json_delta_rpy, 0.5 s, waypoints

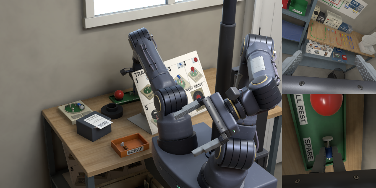R -90 -784 31, 0 -26 -97, -3 -96 26, 13. L 346 331 520, 84 -29 -45, -10 -91 40, 110. Base. Camera 943 1181 1172, -42 -78 -46, -88 48 0

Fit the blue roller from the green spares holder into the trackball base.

{"right": {"position": {"x": 54.1, "y": -3.8, "z": 51.4}, "rotation": {"roll": -2.8, "pitch": -0.3, "yaw": 0.5}, "grip": 0.00}, "left": {"position": {"x": 0.1, "y": 0.2, "z": 0.0}, "rotation": {"roll": -0.1, "pitch": 0.0, "yaw": 0.0}}}
